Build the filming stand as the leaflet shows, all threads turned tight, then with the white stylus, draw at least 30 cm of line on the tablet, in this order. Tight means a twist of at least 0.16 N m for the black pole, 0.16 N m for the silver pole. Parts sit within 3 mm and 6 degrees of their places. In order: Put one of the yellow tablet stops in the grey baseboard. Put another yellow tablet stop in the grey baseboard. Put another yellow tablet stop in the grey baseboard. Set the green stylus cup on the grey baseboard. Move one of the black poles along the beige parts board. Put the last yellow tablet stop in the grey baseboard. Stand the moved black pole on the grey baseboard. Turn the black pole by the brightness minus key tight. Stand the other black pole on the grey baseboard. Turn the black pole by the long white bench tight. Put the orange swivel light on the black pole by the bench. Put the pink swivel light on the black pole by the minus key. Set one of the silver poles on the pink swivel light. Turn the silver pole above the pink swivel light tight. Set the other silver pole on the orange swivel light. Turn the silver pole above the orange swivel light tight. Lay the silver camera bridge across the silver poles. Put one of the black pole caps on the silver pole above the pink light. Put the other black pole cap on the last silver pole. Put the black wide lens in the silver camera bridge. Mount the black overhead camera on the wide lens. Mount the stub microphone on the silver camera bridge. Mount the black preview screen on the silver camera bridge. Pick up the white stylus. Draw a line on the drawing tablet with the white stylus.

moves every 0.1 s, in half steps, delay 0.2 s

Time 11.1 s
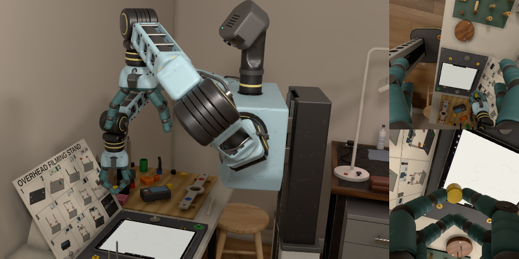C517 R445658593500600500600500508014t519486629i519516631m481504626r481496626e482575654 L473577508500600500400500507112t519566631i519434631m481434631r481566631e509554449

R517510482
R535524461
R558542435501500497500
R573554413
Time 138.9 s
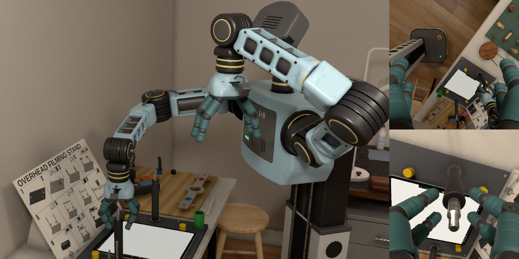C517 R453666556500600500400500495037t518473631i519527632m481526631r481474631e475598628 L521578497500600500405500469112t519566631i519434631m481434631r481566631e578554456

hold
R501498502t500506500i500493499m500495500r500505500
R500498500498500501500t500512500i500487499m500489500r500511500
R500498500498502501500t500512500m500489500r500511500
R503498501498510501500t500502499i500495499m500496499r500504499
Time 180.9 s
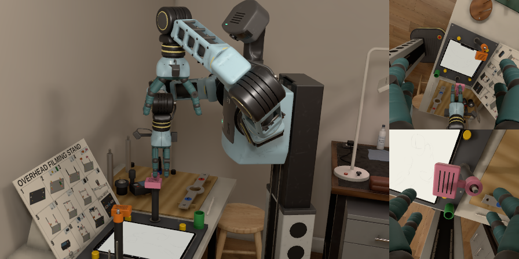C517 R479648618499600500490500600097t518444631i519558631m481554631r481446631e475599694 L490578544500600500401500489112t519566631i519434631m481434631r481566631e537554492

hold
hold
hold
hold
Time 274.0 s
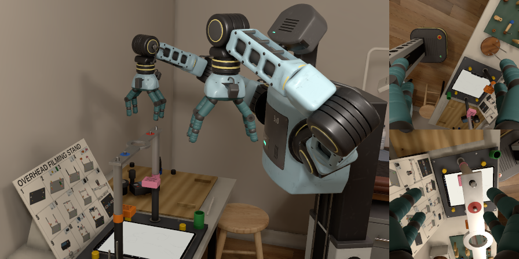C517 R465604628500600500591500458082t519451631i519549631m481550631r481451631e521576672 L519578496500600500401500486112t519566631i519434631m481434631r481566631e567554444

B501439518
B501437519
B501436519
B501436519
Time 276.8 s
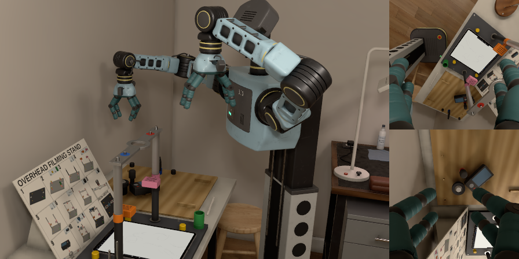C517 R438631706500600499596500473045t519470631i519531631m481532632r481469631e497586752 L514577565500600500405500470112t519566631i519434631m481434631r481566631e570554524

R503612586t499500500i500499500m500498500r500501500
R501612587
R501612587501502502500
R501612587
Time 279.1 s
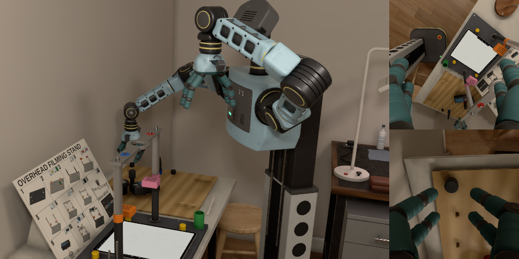C517 R438691752500600499596500471040t519472631i519528631m481528631r481472631e503596755 L514578565500600500405500470112t519566631i519434631m481434631r481566631e570554524

R498516501
R496532500503500501500
R496536500
R497528499
R500516500
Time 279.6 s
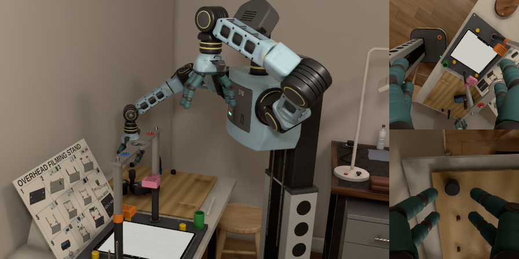C517 R437695752500600500596500471040t519472631i519528631m481528631r481472631e501597754 L514578565500600500405500470112t519566631i519434631m481434631r481566631e570554524

hold
hold
hold
hold
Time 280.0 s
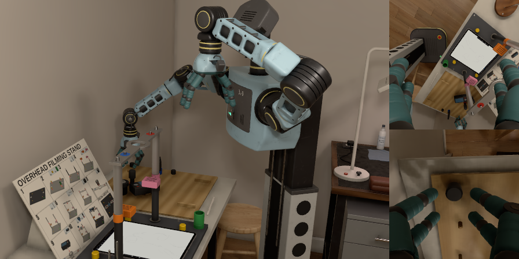C517 R437698752500600500596500471040t519472631i519528631m481528631r481472631e499598753 L514578565500600500405500470112t519566631i519434631m481434631r481566631e570554524

R502500499t500506500i500493500m500494500r500506500
Rt500512500i500487500m500488500r500513500
Rt500512500m500488500
Rt500503500i500497500m500497500r500504500
Rt500512495i500480492m500481492r500519492
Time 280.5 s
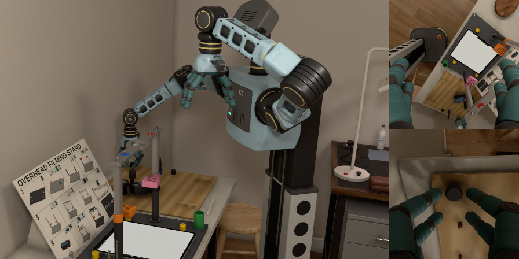C517 R437698752500600501596500471025t519480631i519521631m481521631r481479631e499598753 L514578565500600500405500470112t519566631i519434631m481434631r481566631e570554524

Rt500527485i500459473m500461474r500539474
Rt499539472i500449450m500450452r500550451
R503496498t499539471i500449447m500460458r500540457
R505476490t500538472r500539458
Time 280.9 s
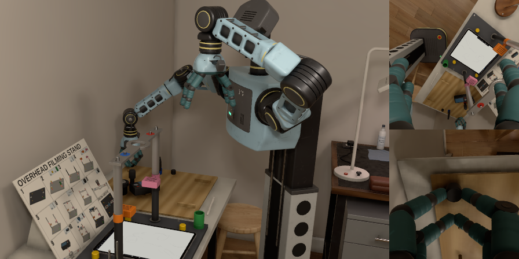C517 R437698752500600501596500471014t519485629i519515630m481505626r481495626e499598753 L514578565500600500405500470112t519566631i519434631m481434631r481566631e570554524

R508454479i500448446r500539458
R515428450i500448445m500461458r500540457
R523412424
R530404402
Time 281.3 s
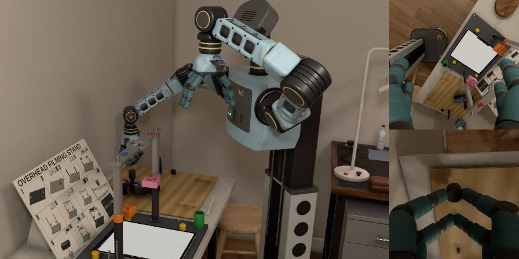C517 R437694750500600501596501471013t519486629i519516631m481504625r481496626e501597754 L514578565500600500405500470112t519566631i519434631m481434631r481566631e570554524

R533402391
R534404386
R535406383
R536408382
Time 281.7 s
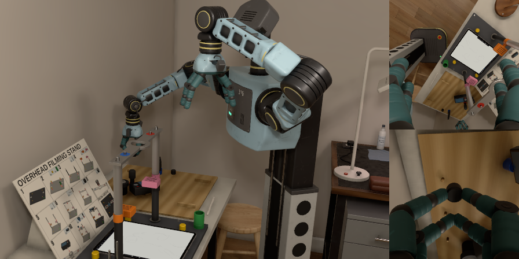C517 R442677733499600501596501471013t519486629i519516631m481504625r481496626e507592758 L514578565500600500405500470112t519566631i519434631m481434631r481566631e570554524

R536408382
R538410381
R537412379
R537412379
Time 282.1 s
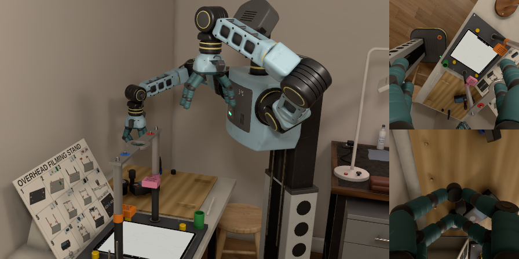C517 R447661713499600501596501471013t519486629i519516631m481504625r481496626e508591758 L514578565500600500405500470112t519566631i519434631m481434631r481566631e570554524

R537414379e438490462 Le500500500
R539414378e429484453
R537414376
R537414376
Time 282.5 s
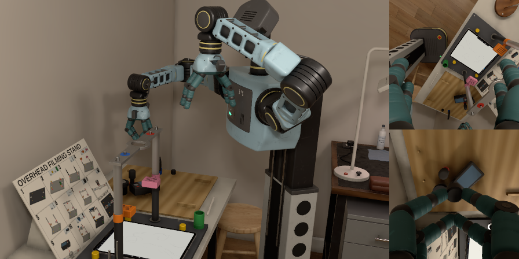C517 R453646692499600501596501471013t519486629i519516631m481504625r481496626e500590754 L514578565500600500405500470112t519566631i519434631m481434631r481566631e570554524

R537416376
R539416375
R539418375t499537474i500448444e429462400
R539418375e437454391
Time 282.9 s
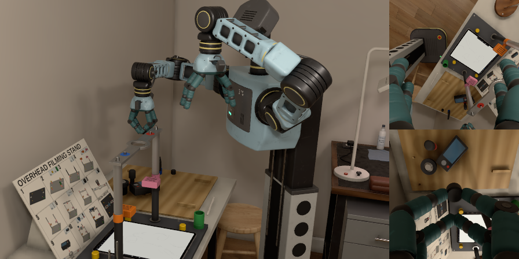C517 R459631670499600501596501471013t519486629i519516631m481504625r481496626e486587743 L514578565500600500405500470112t519566631i519434631m481434631r481566631e570554524

R537418376
R539420375
R540422377e473442380
R540426380e489432382
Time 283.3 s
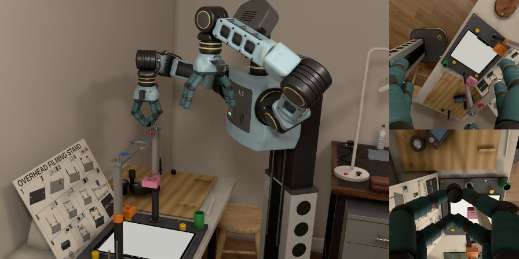C517 R464617648499600501596501471013t518486629i519516631m481504625r481496626e474579725 L514578565500600500405500470112t519566631i519434631m481434631r481566631e570554524

R536432385e501436386
R530450405
R523468428
R513486461
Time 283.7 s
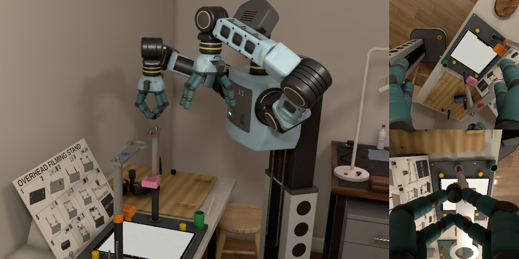C517 R470604627500600502596501471013t518486629i519516631m481504625r481496626e471568703 L514578565500600500405500470112t519566631i519434631m481434631r481566631e570554524

hold
hold
hold
R502498503
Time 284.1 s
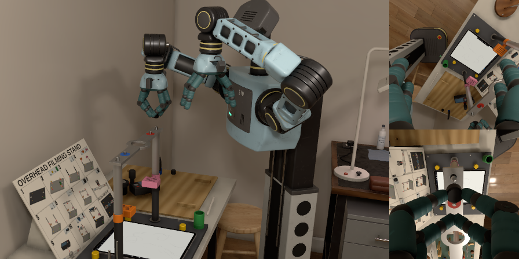C517 R473602620500600501596501471013t518486629i519516631m481504625r481496626e471565694 L514578565500600500405500470112t519566631i519434631m481434631r481566631e570554524

hold
hold
hold
R502500506t502536474i499449443
hold
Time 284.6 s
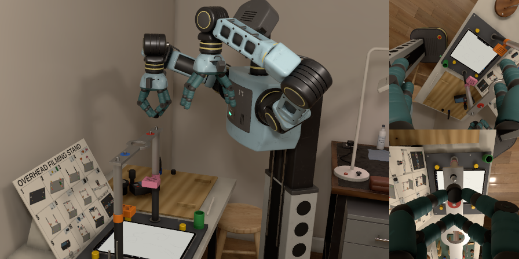C517 R473602620500600501596500471013t518486629i519516631m481504625r481496626e471565694 L514578565500600500405500470112t519566631i519434631m481434631r481566631e570554524

hold
hold
Rt498537475i499449443
hold
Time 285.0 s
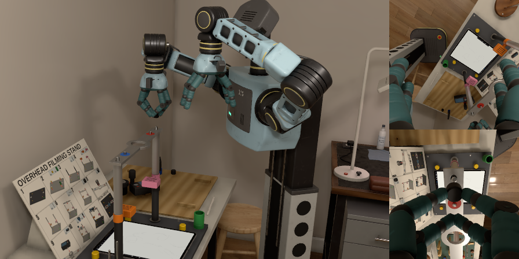C517 R473602620500600501596500471013t520486629i519515630m481504625r481496626e471565694 L514578565500600500405500470112t519566631i519434631m481434631r481566631e570554524

R502508503497500495500
R501524509492500491500
R502534511490500488500
R502534511
